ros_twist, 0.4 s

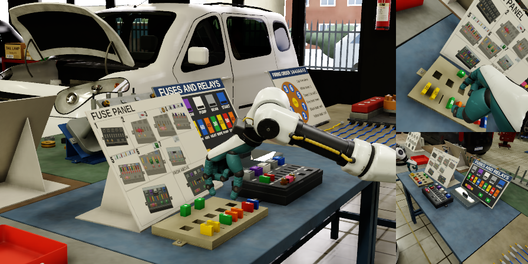R 628 -240 98, -1 0 -100, 88 -48 -1, 24, tips 15 20 124, 15 74 125, 6 43 74, -10 40 66, -21 39 60. Base. Camera 590 918 457, 8 -98 -19, -100 -8 1

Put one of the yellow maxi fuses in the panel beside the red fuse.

twist: {linear: {x: 0.064, y: 0.129, z: -0.084}, angular: {x: 0.01, y: -0.01, z: 0.00}}
gripper: {position: 0.024}
thumb: {thumb_x: 0.000, thumb_y: 0.000, thumb_z: 0.000}
index: {index_x: 0.000, index_y: 0.000, index_z: 0.000}
middle: {middle_x: 0.000, middle_y: 0.000, middle_z: 0.000}
ring: {ring_x: 0.000, ring_y: 0.000, ring_z: 0.000}
little: {little_x: 0.000, little_y: 0.000, little_z: 0.000}
cmd_vel: {linear: {x: 0.000, y: 0.000}, angular: {z: 0.000}}
